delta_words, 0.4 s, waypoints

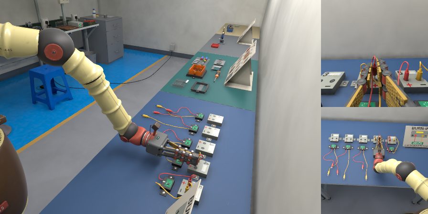R 150 569 616, 92 10 -37, -37 -2 -93, 11. Base. Camera 639, 2 50 87, 100 -5 0

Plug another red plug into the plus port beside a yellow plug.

R left 1 down 3 near 1 close 11 B500500500
